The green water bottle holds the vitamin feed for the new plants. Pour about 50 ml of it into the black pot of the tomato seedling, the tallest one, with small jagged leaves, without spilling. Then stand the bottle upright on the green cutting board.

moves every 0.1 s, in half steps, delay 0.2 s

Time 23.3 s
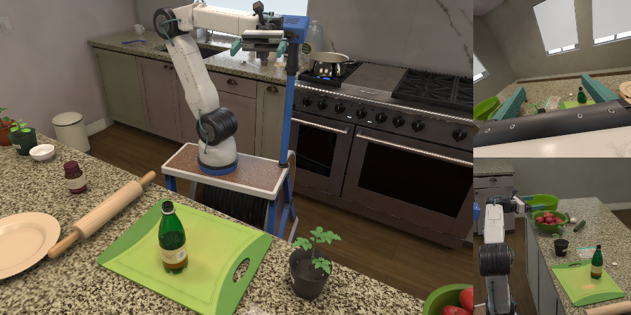C532 R512556465475507403403504526110

hold
R496512493502500499500
R488530484505502497500
R480548475508504497500
R473564468511506498482
R467576462513508494500
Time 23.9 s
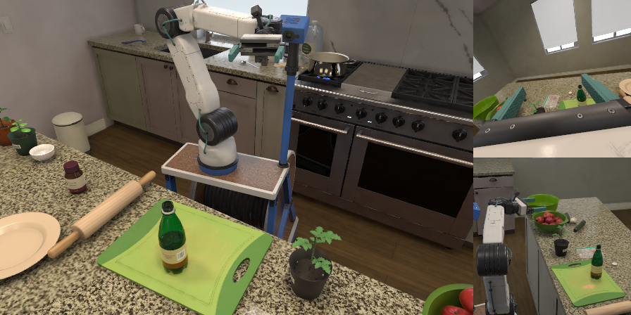C532 R510560463474510404404505527110

R465584459515508493500
R463586457514508496500
R465586456514508496500
R463588457515506493500
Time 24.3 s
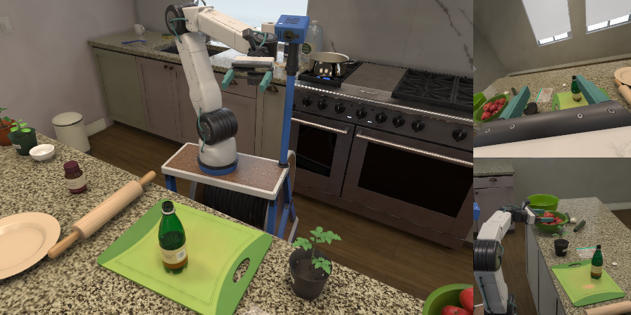C532 R503577454469520407406505532092

R463588457515506493500
R463586457516508495500
R463586457516508495500
R465586459515508493500
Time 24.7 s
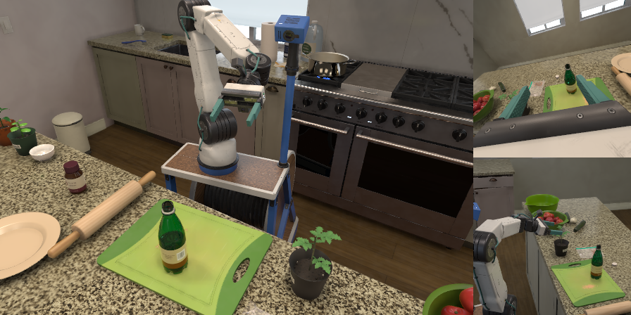C532 R495597444465531411408505538092

R465588459513508494500
R463588457514508496500
R463586457516508495500
R465584456516508495500
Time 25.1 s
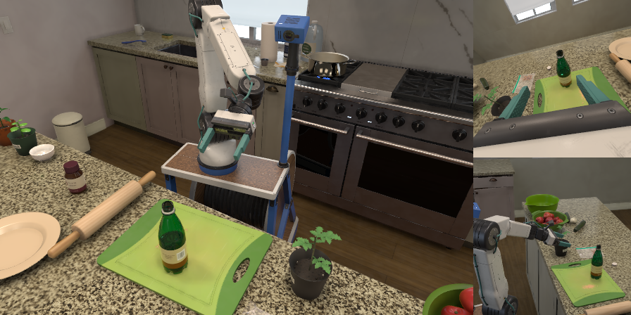C532 R487616434462542418410504544092

R463584457513508494500
R462584455513506494500
R464580454513506494500
R466572457514506496500
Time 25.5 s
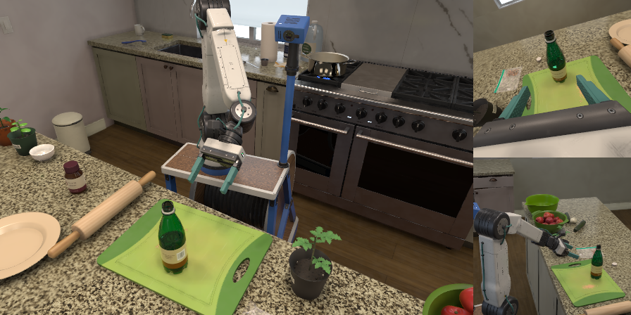C532 R479635424459552425413503550092

R469560463512506497500
R475544468508506497500
R482528476505504497500
R491516486
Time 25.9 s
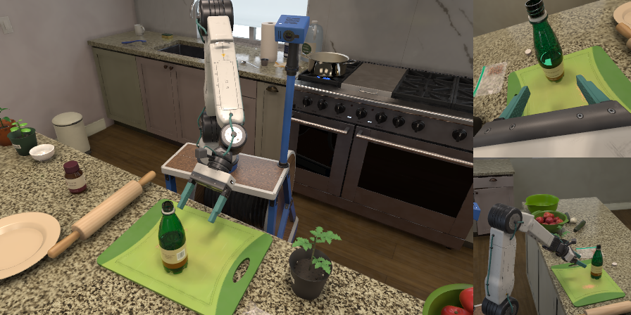C532 R472650415457560433416500554092

R497506495
hold
hold
R499502498
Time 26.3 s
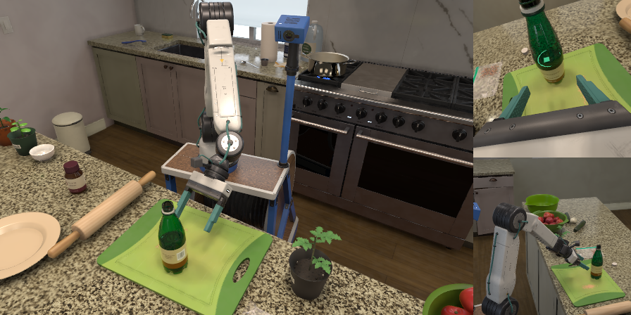C532 R470653412457562434416500554092

R493510488
R483520477502500499496
R477530467
R473536460
R471540457
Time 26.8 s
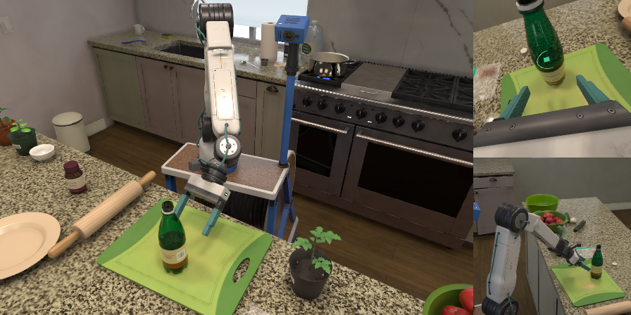C532 R469655409458562434416500555092

R473538460498500501496
R476532465
R480526472500500500496
R486520481
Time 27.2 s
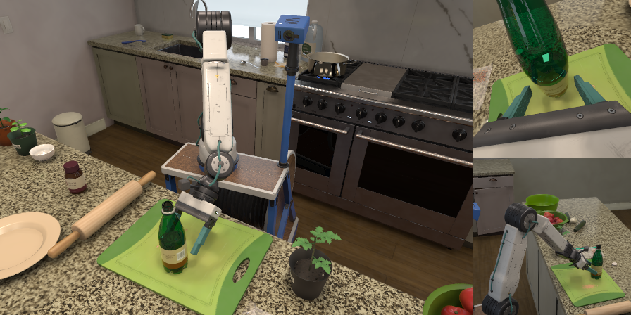C532 R463664400457562435416500555084

R491514486500500500496
R496506493
hold
R500498500
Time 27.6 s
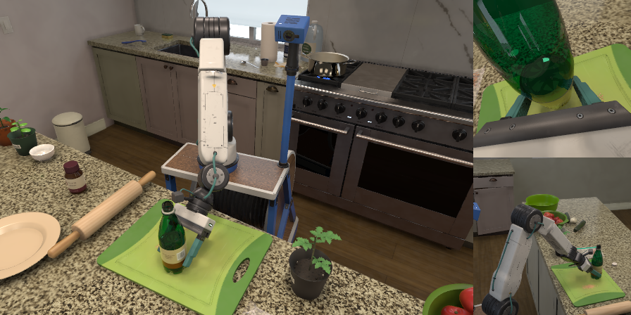C532 R459669396457563435416500555076

R500498500500500500496
hold
R500500500500500500496
hold
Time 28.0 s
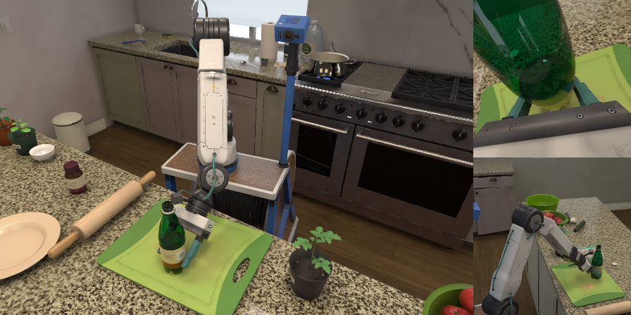C532 R459669395457563435416500555072

R500500500500500500496
hold
R500500500500500500496
hold
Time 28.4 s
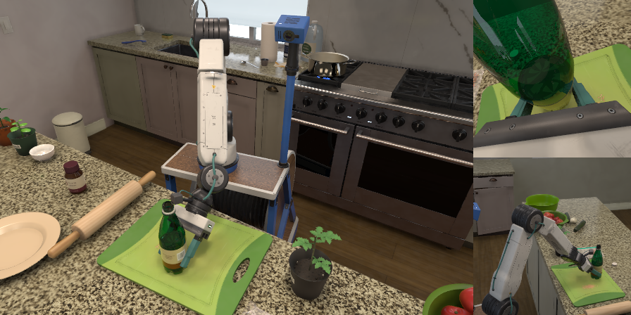C532 R459669395457563435416500555064

hold
R500500500500500500496
hold
hold
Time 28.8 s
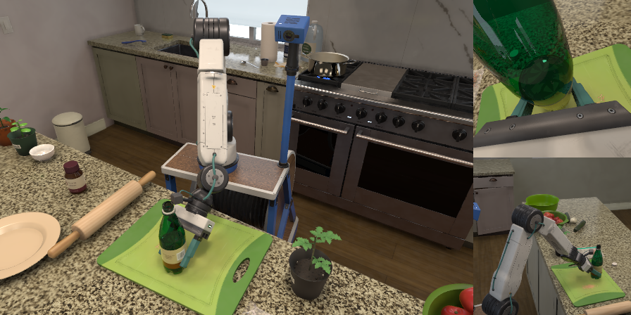C532 R459669395457563435416500555062

R500500500500500500496
hold
R500494500
R500484500
R503470501501500502500
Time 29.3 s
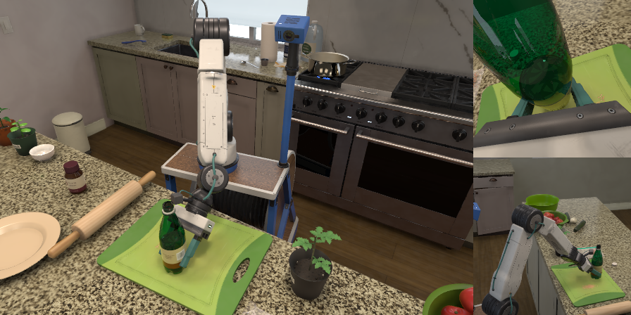C532 R459669395457563435416500555061

R507458503503498505500
R513456506507498512500
R520464509511498517500
R525480510515496524500
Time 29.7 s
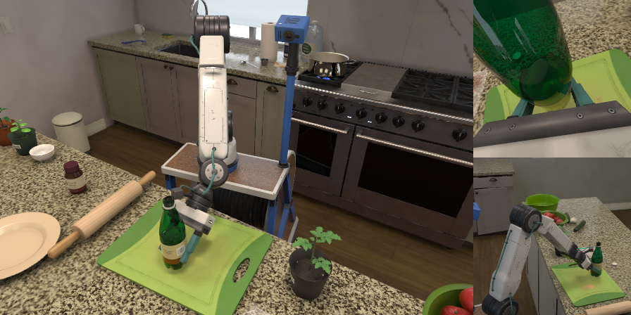C532 R460663395457563435416498554060

R529492512517494527500
R534502512518494529500
R535506514517494532500
R535508514519494533500
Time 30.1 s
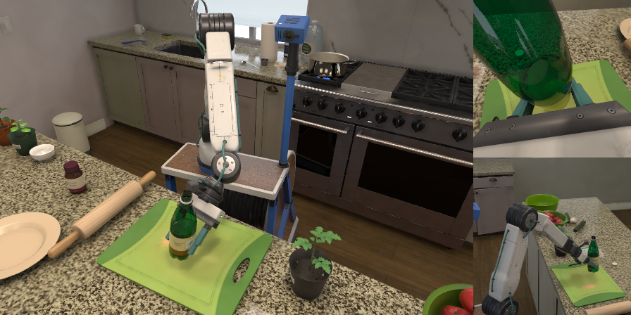C532 R465659398448561440416478550060

R535508514519494533500
R536508513517494532500
R535508511517494532500
R534506512517494532500
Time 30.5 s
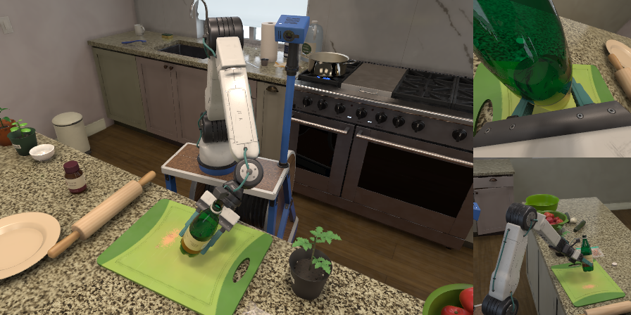C532 R473660401436555446423452542061

R534506512516494533500
R534506512514494529500
R530506510511496526500
R524504508512496523500
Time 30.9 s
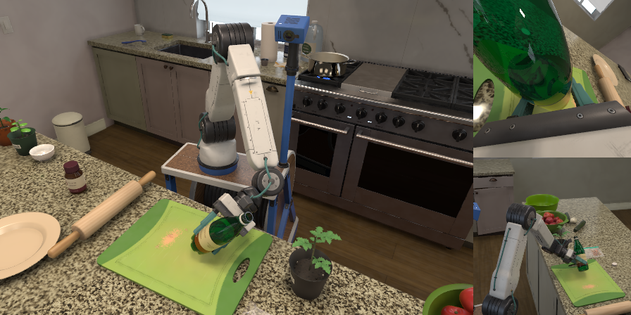C532 R480662404426544449436429531061

R520504506510496520500
R515502505507498515500
R512500504504498510500
R507500503501498506500
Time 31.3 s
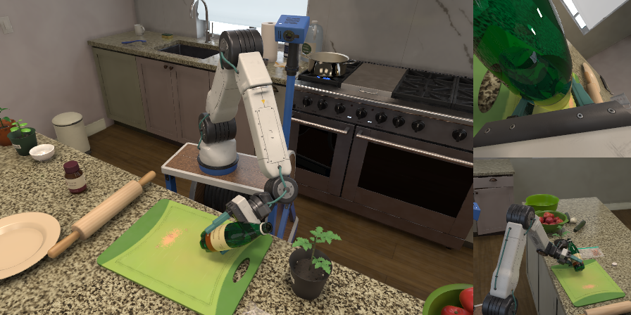C532 R486664406421535450449417522061

hold
hold
R500498500500500500500
hold
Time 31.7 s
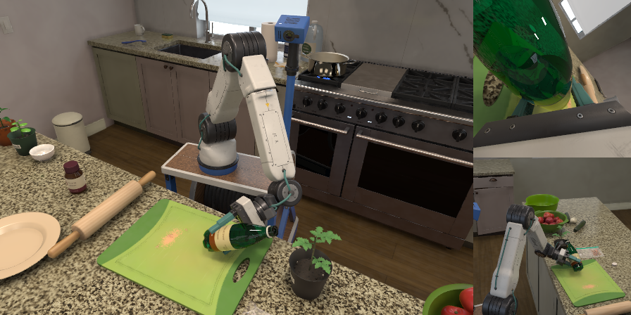C532 R487664406420531449454414520061

R502498499501500502500
R504498500503500505500
R506498499504500510500
R510496496506500513500
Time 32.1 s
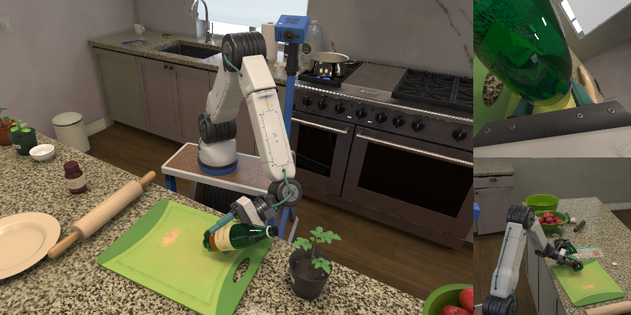C532 R487664406419531449454413519061

R515496493507500515500
R519492493506500517500
R521488492507500519500
R521488492507500519500
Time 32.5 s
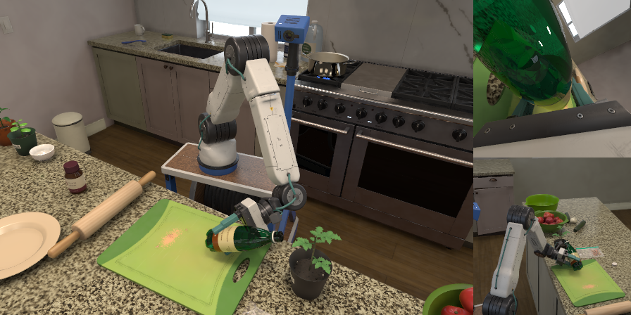C532 R490663405417526451462409516061

R520488490506500517500
R519486493508500516500
R515484493507500515500
R510484496505500511500
